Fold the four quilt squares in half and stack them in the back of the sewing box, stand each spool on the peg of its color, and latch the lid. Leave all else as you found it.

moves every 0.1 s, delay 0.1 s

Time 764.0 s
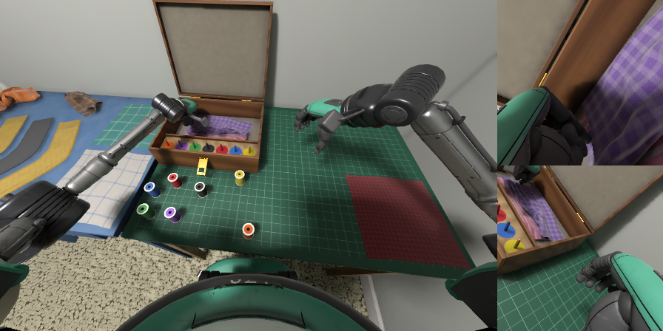C556 R540582325498600507461493592070t515504624i521589626m504590626r487589622l472591609e611572253 L442617382473594523475516405000t521456581i517453624m506457575r490459567l477461560e408576273 E500548

L501500506i499497501
L500500506
L500500505
L500500505i500501499
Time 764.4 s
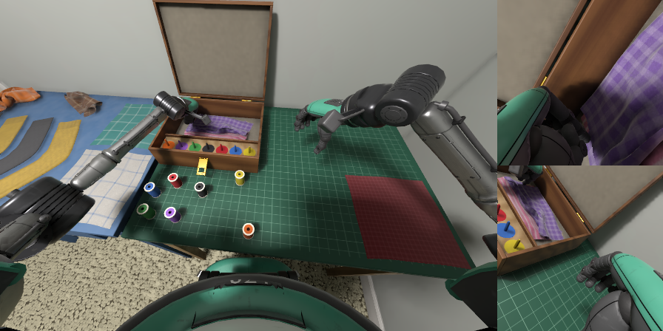C556 R540582325498600507461493592070t515504624i521589626m504590626r487589622l472591609e611572253 L443617385474594523475516405000t521456581i517451625m506457575r490459567l477461560e409576275 E500548

L500500506
L501500506i500502499
L500500506
L500500504i500503499
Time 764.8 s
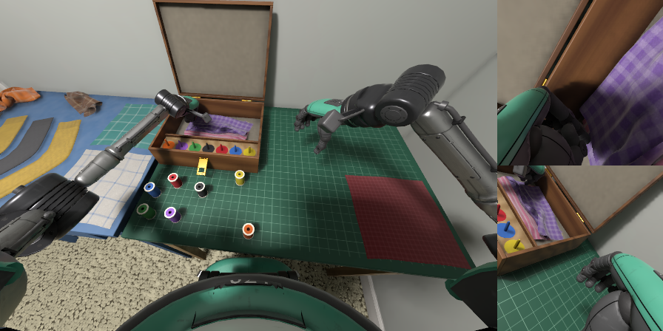C556 R540582325498600507461493592070t515504624i521589626m504590626r487589622l472591609e611572253 L443617387473594523475516405000t521456581i518454623m506457575r490459567l477461560e411575277 E500548

Li500503499
Li500503499
L500500500i501503499
Li500503499
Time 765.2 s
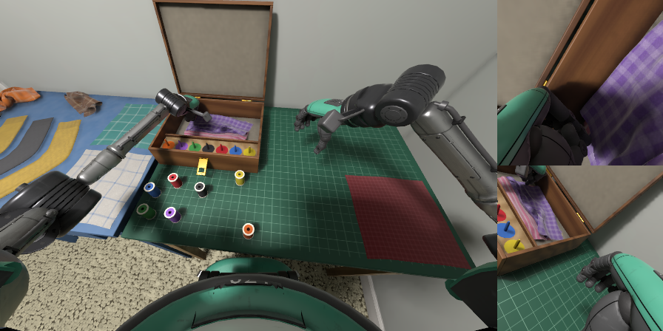C556 R540582325498600507461493592070t515504624i521589626m504590626r487589622l472591609e611572253 L443617388473594523475516405000t521456581i518457622m506457575r490459567l477461560e412575277 E500548

hold
L500498499i500502499
L500495499i500501499
L500490499i499497501
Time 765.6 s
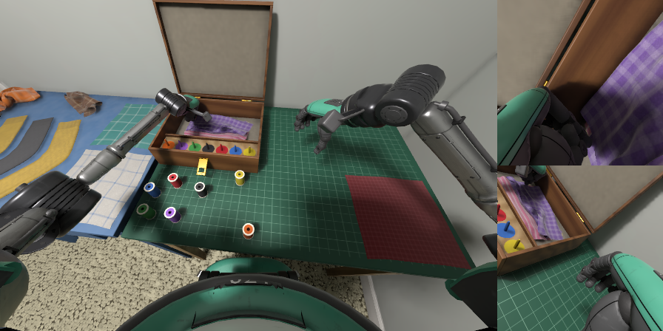C556 R540582325498600507461493592070t515504624i521589626m504590626r487589622l472591609e611572252 L443617388473594523475516405000t521456580i519460621m506457575r490459567l477461560e411575277 E500548

L501486499501500500500i499493503
L501483498i499493503
L501482497499500499500
L501481496498500497500i500499501
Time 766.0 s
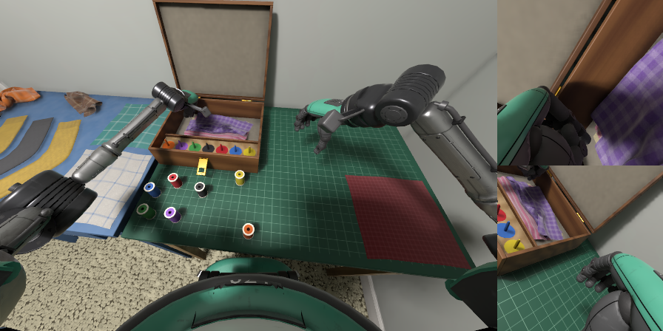C556 R540582325498600507461493592070t515504624i521589626m504590626r487589622l472591609e611572253 L443610387474594523475517405000t521456580i518453624m506457575r490459567l477461560e410574277 E500548

L502481495498501495500
L504481494497501494500
L505482493497500495500
L505482492497500495500
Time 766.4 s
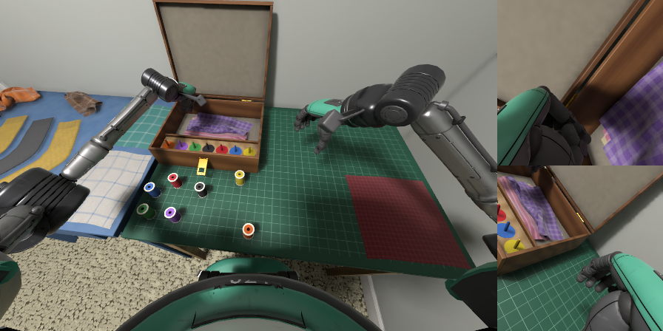C556 R540582325498600507461493592070t515504624i521589626m504590626r487589622l472591609e611572253 L445602384481596520475515404000t521456580i518454624m506457575r490459567l477461560e408572277 E500548

L506483491497501495500
L507484491497501495500
L507486491497500495500
L505490492498500497500
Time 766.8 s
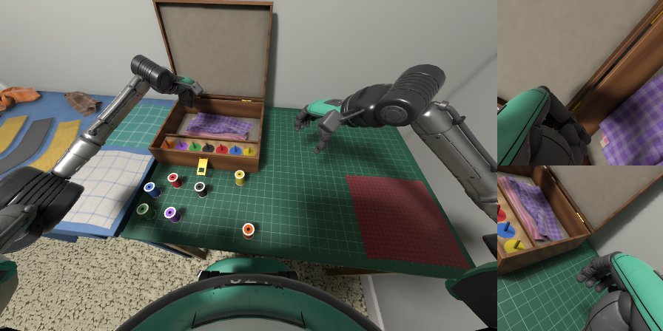C556 R540582325498600507461493592070t515504624i521589626m504590626r487589622l472591609e611572253 L448596381488598517476513404000t521456580i518454624m506457575r490459567l477461560e407571277 E500548

L504493494499501498500
L502496497
L501498499499500499500
hold
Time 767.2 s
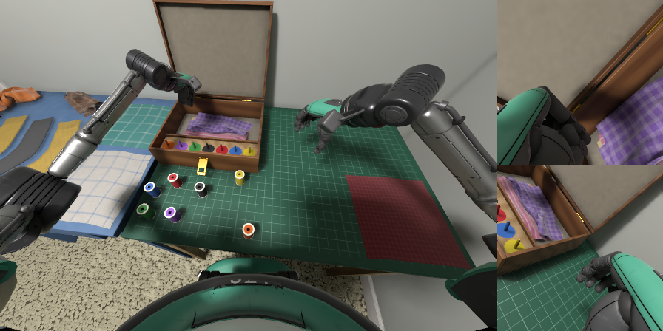C556 R540582325498600507461493592070t515504624i521589626m504590626r487589622l472591609e611572253 L449593379491598515475512404000t521456580i518454624m506457575r490459567l477461560e406570277 E500548

hold
L500501502502500500500
L500502505504500500500
L500505507505500500500
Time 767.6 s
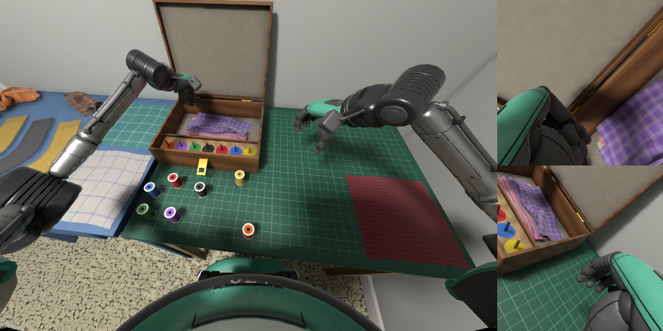C556 R540582325498600507461493592070t515504624i521589626m504590626r487589622l472591609e611572253 L449594380491598517476515404000t521456580i518454624m506457575r490459567l477461560e406571277 E500548

L500507509506500500500
L500509511508500499500
L500510512509501499500
L500512510510501500500
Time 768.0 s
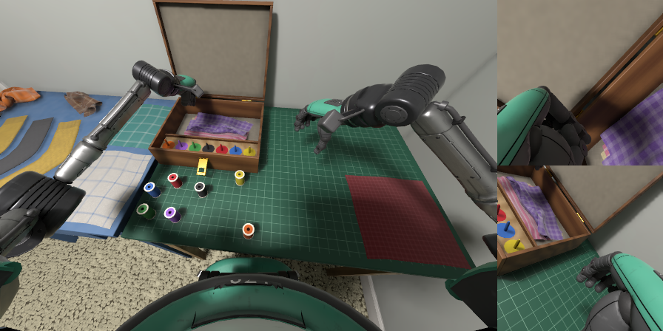C556 R540582325498600507461493592070t515504624i521589626m504590626r487589622l472591609e611572253 L449597385492596528475525406000t521456580i518454624m506457575r490459567l477461560e407573275 E500548

L500512509510500500500
L500513508510500499500
L500513506510501499500
L500514505507500500500
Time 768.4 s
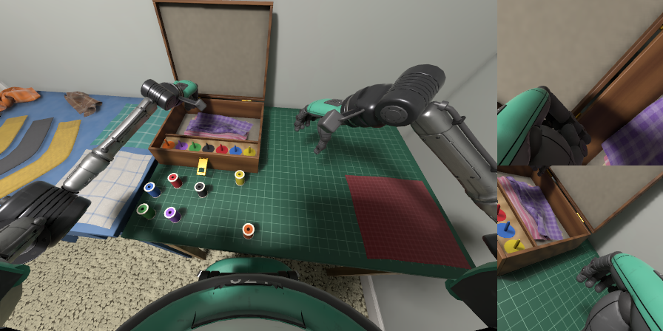C556 R540582325498600507461493592070t515504624i521589626m504590626r487589622l472591609e611572252 L450603389493591542475539411000t521456580i518454624m506457575r490459567l477461560e407578272 E500548

L500513505504500500500
L500514504
L500515503
L500515502
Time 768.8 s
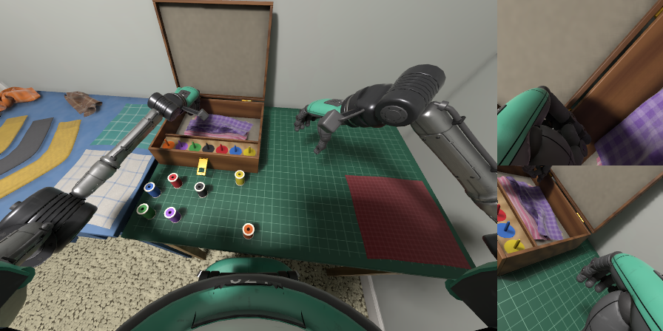C556 R540582325498600507461493592070t515504624i521589626m504590626r487589622l472591609e611572253 L450609391494589545475542413000t521456580i518454624m506457575r490459567l477461560e410580271 E500548

L500513502
L500510501
L500506500
hold
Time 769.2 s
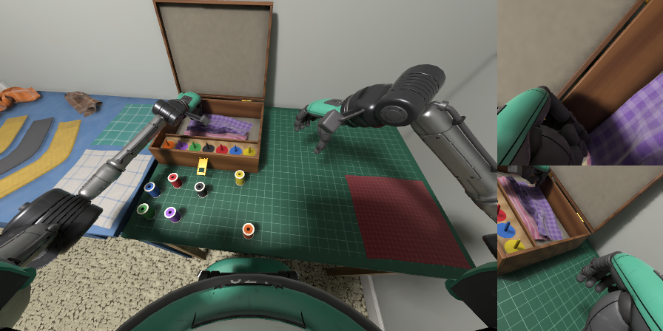C556 R540582325498600507461493592070t515504624i521589626m504590626r487589622l472591609e611572253 L450614391494589545475542413000t521456580i518454624m506457575r490459567l477461560e411581271 E500548

L500501500
L500500500
Lm500499500
hold
L500502500
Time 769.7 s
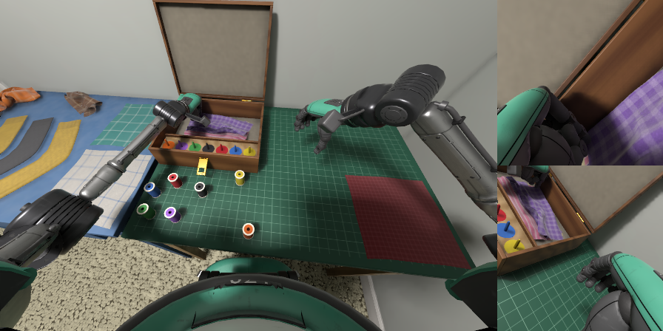C556 R540582325498600507461493592070t515504624i521589626m504590626r487589622l472591609e611572253 L450614391494589545475542413000t521456580i518454624m506457574r490459567l477461560e411581271 E500548

L500504500
L500505500
L500502501
hold
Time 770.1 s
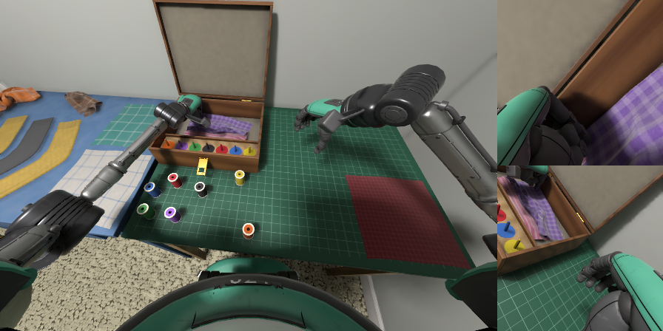C556 R540582325498600507461493592070t515504624i521589626m504590626r487589622l472591609e611572253 L450615391494589545475542413000t521456580i518454624m506456574r490459567l477461560e412582271 E500548

hold
hold
hold
L500501500
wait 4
L500501501
hold
hold
hold
L500502500m500500501
L500504498
L500504498
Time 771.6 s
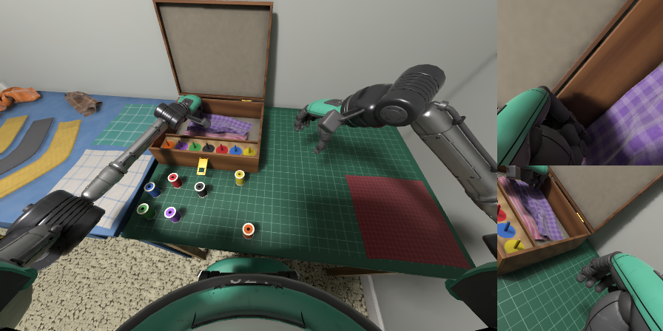C556 R540582325498600507461493592070t515504624i521589626m504590626r487589622l472591609e611572253 L450616391494589545475542413000t521456580i518454624m506456575r490459567l477461560e412582271 E500548

L499501499
Lm500500499
hold
L500500499
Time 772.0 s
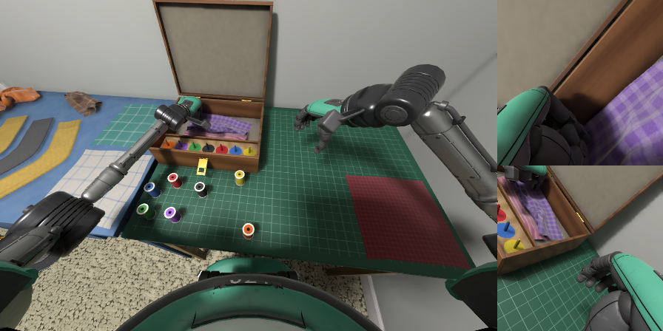C556 R540582325498600507461493592070t515504624i521589626m504590626r487589622l472591609e611572253 L450617391494589545475542413000t521456580i518454624m506456575r490459567l477461560e412582270 E500548

L500501500
L500501500
L501501500
hold
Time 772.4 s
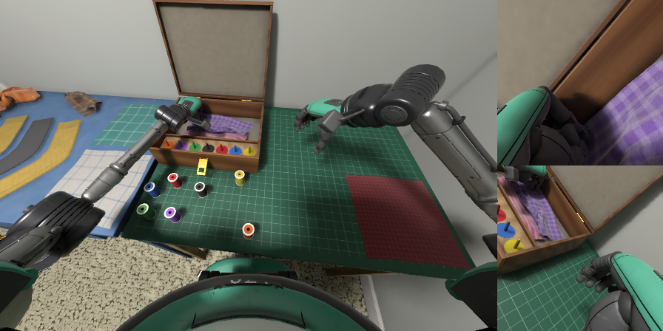C556 R540582325498600507461493592070t515504624i521589626m504590626r487589622l472591609e611572253 L450617391494589545475542413000t521456580i518454624m506456574r490459567l477461560e412582270 E500548

L500501500
Li499498501
L500501499
Li499498501
L499501500
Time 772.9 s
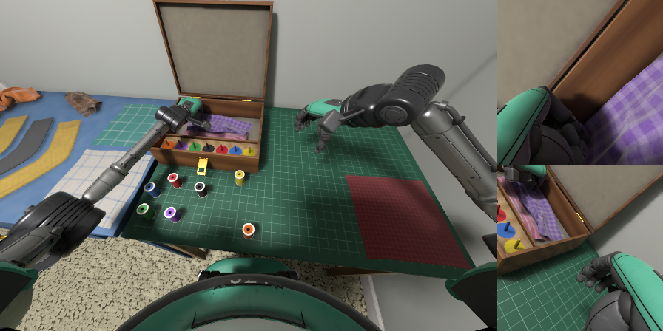C556 R540582325498600507461493592070t515504624i521589626m504590626r487589622l472591609e611572253 L450618391494589545475542413000t521456580i517452625m506456574r490459567l477461560e412582270 E500548

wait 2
Li499498501
L499501499
L498501497
L497500496
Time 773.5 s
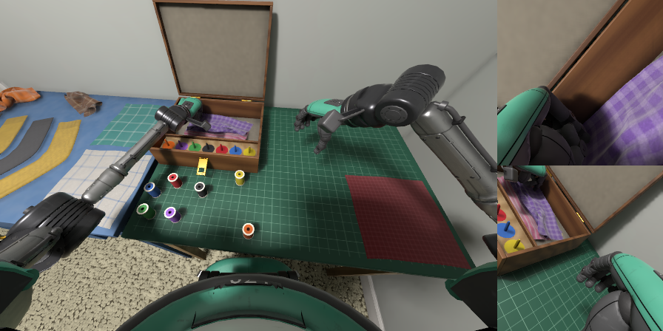C556 R539582325498600507461493592070t515504624i521589626m504590626r487589622l472591609e611572253 L449618390494589545475542413000t521456580i517450625m506456574r490459567l477461560e411583270 E500548

L497500495
L498500495
L498500495i500502499
L498500495
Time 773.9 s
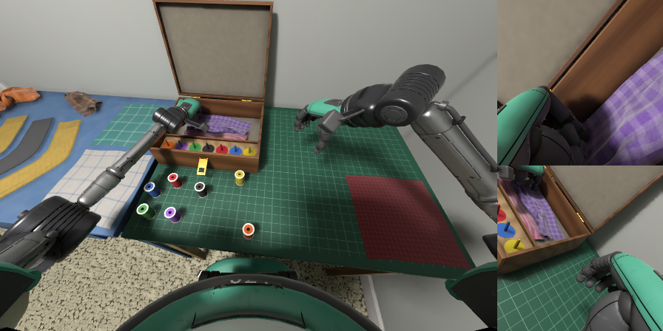C556 R540582325498600507461493592070t515504624i521589626m504590626r487589622l472591609e611572253 L448618388494589545475542413000t521456580i517450625m506456574r490459567l477461560e410583268 E500548

L498500495i500503499
L497500495i501504499
L497500495i501505499
L498501495i500503499
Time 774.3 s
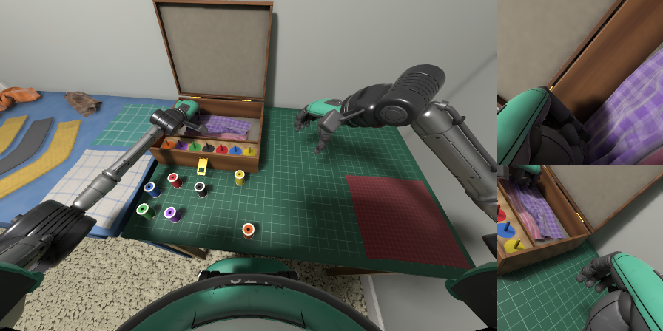C556 R540582325498600507461493592070t515504624i521589626m504590626r487589622l472591609e611572253 L447618386494589545475542413000t521456580i517451625m506456574r490459567l477461560e408583266 E500548

L498501495i500503499
L498501496
hold
hold
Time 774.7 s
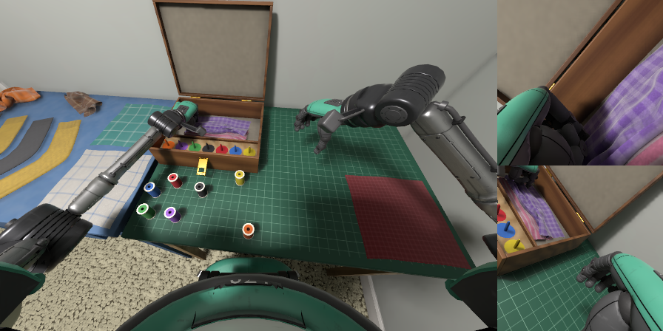C556 R539582325498600507461493592070t515504624i521589626m504590626r487589622l472591609e611572253 L447618384494589545475542413000t521456580i517453624m506456574r490459567l477461560e407584265 E500548

Li500501500
L500499500
L500497500
L500495500499500500500
L500489499498500500500i500499500
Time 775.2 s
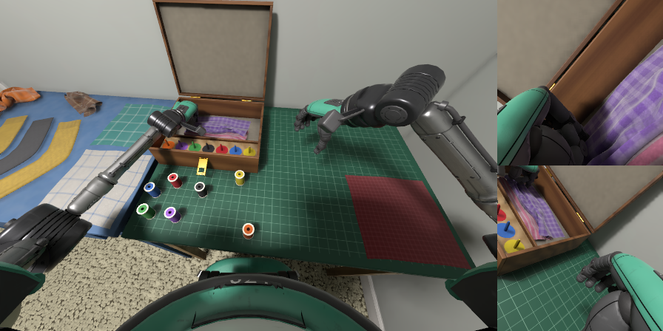C556 R540582325498600507461493592070t515504624i521589626m504590626r487589622l472591609e611572252 L447617384494589544475542413000t521456580i518454624m506456574r490459567l477461560e407583265 E500548

L500484499498500500500
L501481499497500500500
L501480498495500500500
L501480497494500499500
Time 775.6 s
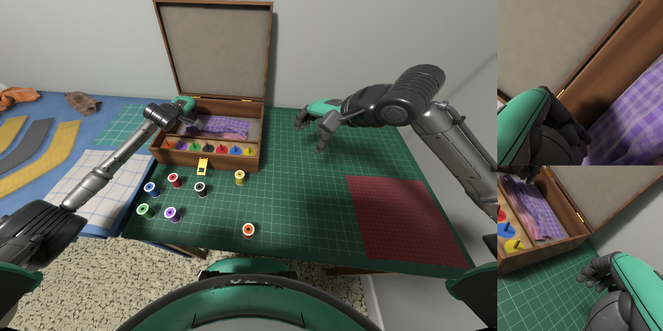C556 R540582325498600507461493592070t515504624i521589626m504590626r487589622l472591609e611572253 L447610384493591541475538411000t521456580i518455623m506456574r490459567l477461560e405580267 E500548

L502480496492500499500
L503480495492500499500
L504480493492500498500
L505481492491500498500
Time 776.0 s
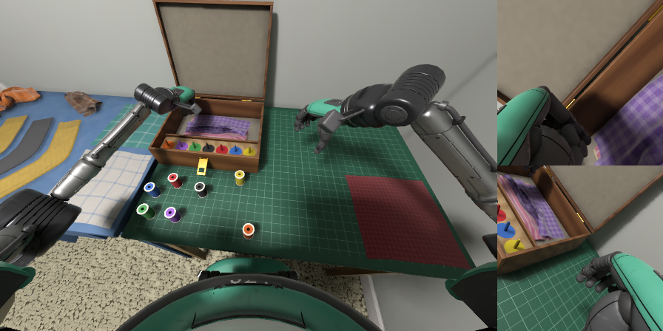C556 R540582325498600507461493592070t515504624i521589626m504590626r487589622l472591609e611572253 L448602381495595530476528407000t521457580i518455623m506456574r490459567l477461560e404576270 E500548

L506481491491501499500
L506484490492501499500
L505486490493500499500
L504489493495500499500
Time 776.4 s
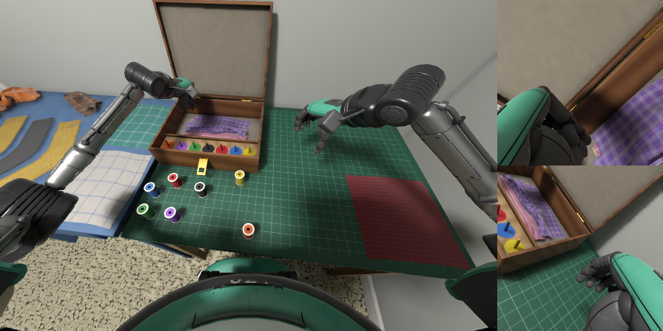C556 R540582325498600507461493592070t515504624i521589626m504590626r487589622l472591609e611572252 L450595377497598518475517405000t521457580i518455623m506456574r490459567l477461560e404572274 E500548

L503493495496500499500
L502496497
hold
hold
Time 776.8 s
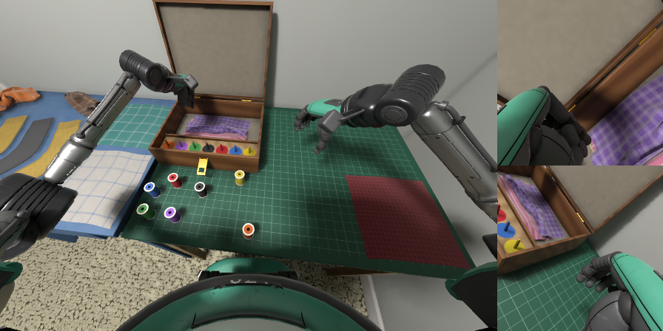C556 R540582325498600507461493592070t515504624i521589626m504590626r487589622l472591609e611572253 L451592375498599514476513404000t521457580i518455623m506456574r490459567l477461560e404572274 E500548

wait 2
L498501501500500501500
L496503503501500503500
L494505505502501505500
L492507506503501506500
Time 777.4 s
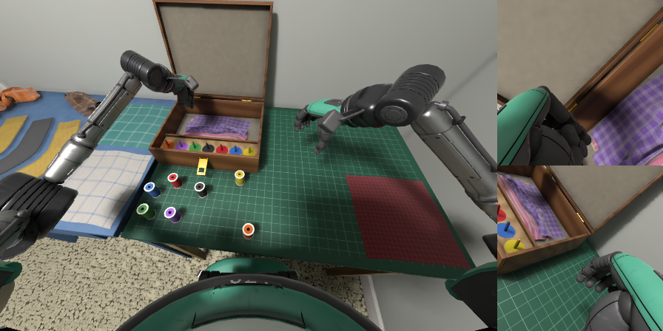C556 R540582325498600507461493592070t515504624i521589626m504590626r487589622l472591609e611572253 L450593376495599515475513404000t521457580i518455623m506456574r490459567l477461560e404572275 E500548

L490509507504501507500
L489511507504501508500
L490512507504501509500
L492513506505500509500
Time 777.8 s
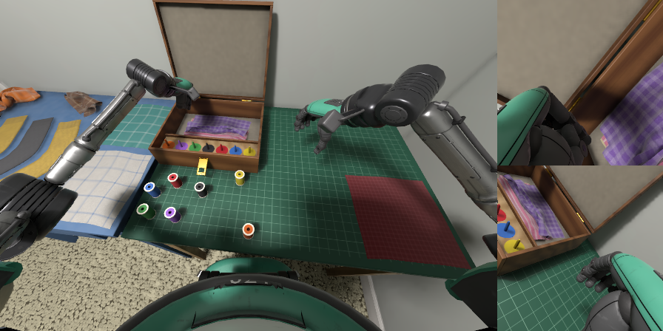C556 R540582325498600507461493592070t515504624i521589626m504590626r487589622l472591609e611572253 L445598379482596521471515405000t521457580i518455623m506456574r490459567l477461560e404572274 E500548

L494513505505500509500
L495514503504501508500
L496514502503501505500
L496515502
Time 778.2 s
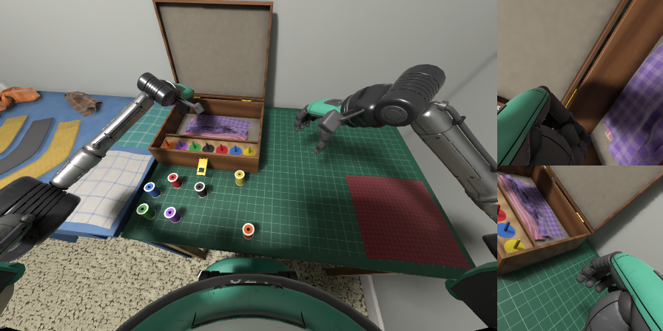C556 R540582325498600507461493592070t515504624i521589626m504590626r487589622l472591609e611572253 L442603381473593526469517407000t521457580i518455623m506456574r490459567l477461560e404573273 E500548

L496515502500500501500
L497516502
L498515501
L499513500
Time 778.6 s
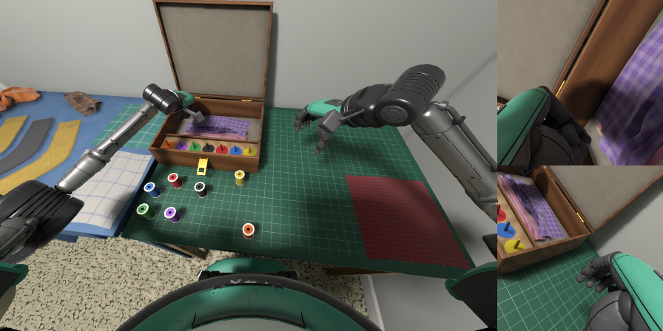C556 R540582325498600507461493592070t515504624i521589626m504590626r487589622l472591609e611572252 L441611382471592527468517407000t521457580i518455623m506456574r490459567l477461560e405575272 E500548

L499510500
L500507500
L500504500
hold
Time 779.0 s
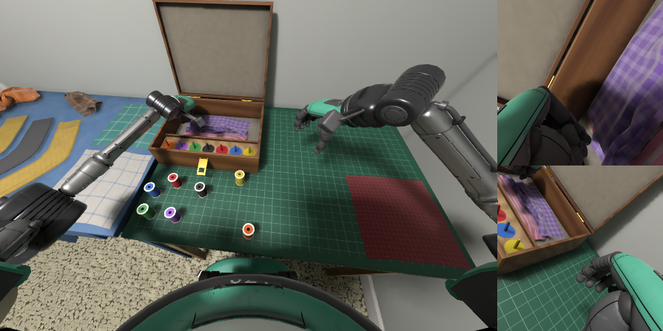C556 R540582325498600507461493592070t515504624i521589626m504590626r487589622l472591609e611572253 L441614382472592527468517407000t521457580i518455623m506456574r490459567l477461560e406576272 E500548

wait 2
L500500500
L500502500
L500504500
L500505500
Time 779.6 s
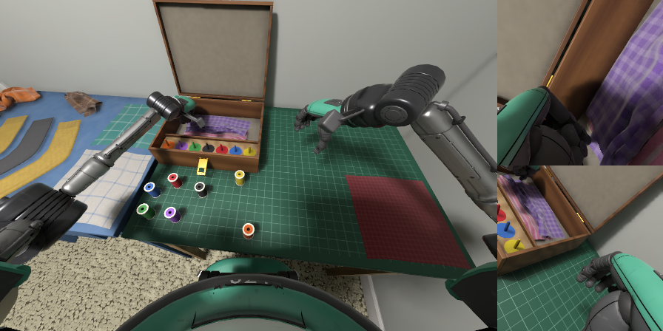C556 R540582325498600507461493592070t515504624i521589626m504590626r487589622l472591609e611572252 L440615382472592527468517407000t521457580i518455623m506456574r490459567l477461560e406577272 E500548

L500504499
L500502499
hold
L500501500
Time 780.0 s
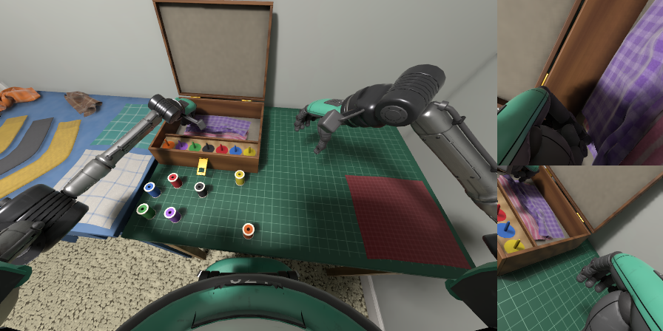C556 R540582325498600507461493592070t515504624i521589626m504590626r487589622l472591609e611572253 L440617382472592527468518407000t521457580i518455623m506456574r490459567l477461560e406577271 E500548

hold
L500501500
hold
L500501500
hold
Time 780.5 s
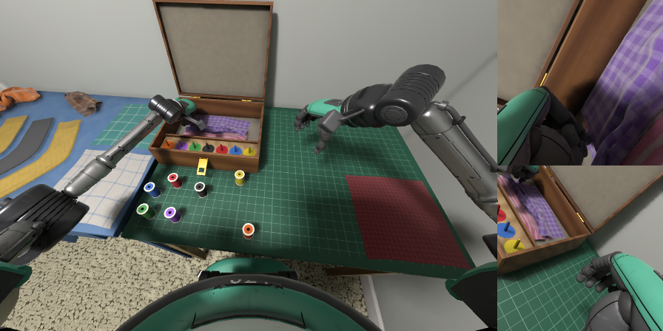C556 R540582325498600507461493592070t515504624i521589626m504590626r487589622l472591609e611572253 L441617382472592527468517407000t521457580i518455623m506456574r490459567l477461560e407577271 E500548

L500501499
hold
L499501500
hold
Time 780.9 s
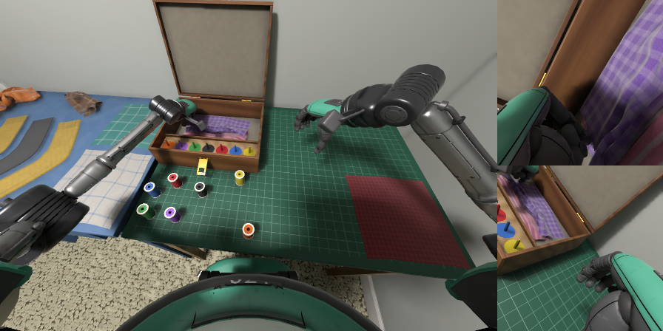C556 R540582325498600507461493592070t515504624i521589626m504590626r487589622l472591609e611572253 L440618382472592527468518407000t521457580i518455623m506456574r490459567l477461560e406577271 E500548

Li499497501
hold
Li499496501
hold
Li499496501
L500501501501500500500
L500501502i499495502
L501500503502500500500
L501501504502500499500
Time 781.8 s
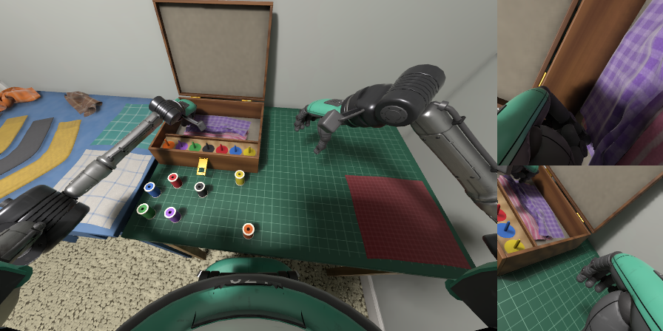C556 R540582325498600507461493592070t515504624i521589626m504590626r487589622l472591609e611572253 L440618383472592528468519407000t521456580i517454624m506456574r490459567l477461560e407578271 E500548

L501501504502500499500i499495501
L501501504503500499500
L501500505503500499500
L501500505503500499500i499494502
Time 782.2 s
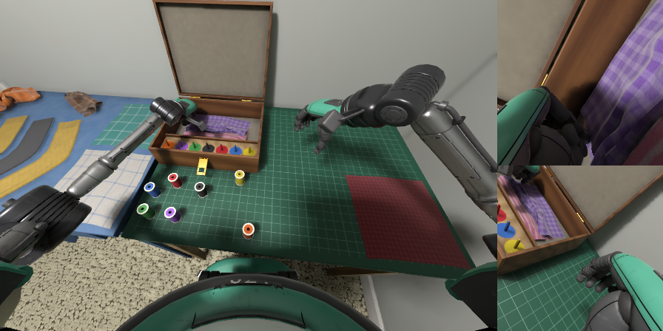C556 R540582325498600507461493592070t515504624i521589626m504590626r487589622l472591609e611572253 L441618385473591531469523408000t521456580i517454624m506456574r490459567l477461560e407578271 E500548

L501501505503501500500
L500501505503501500500
L500500504502500499500
L500500505502500499500
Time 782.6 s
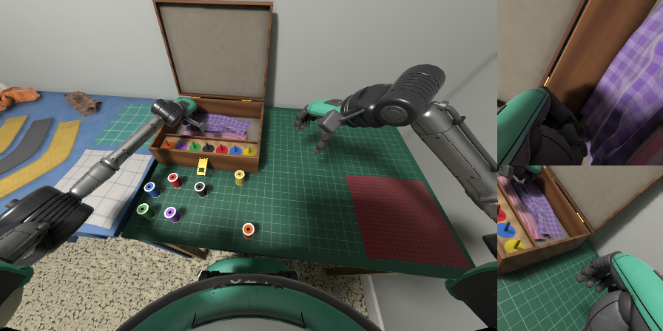C556 R539582325498600507461493592070t515504624i521589626m504590626r487589622l472591609e611572253 L441618387474590535468526409000t521456580i517450625m506456574r490459567l477461560e408579271 E500548

L500500505503500499500i500499500
L501500505503500499500
L501501504503500499500i500501500
L501500504
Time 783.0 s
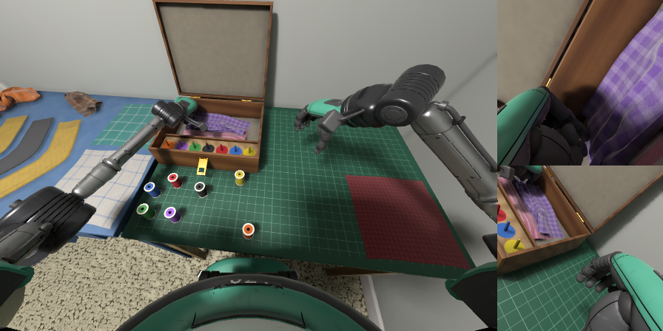C556 R540582325498600507461493592070t515504624i521589626m504590626r487589622l472591609e611572253 L442618389475589538469530410000t521456580i517449625m506456574r490459567l477461560e409579271 E500548

L500500504502500500500i499497501
L500501503502500500500i500501500
L500500502502500499500
L500500501
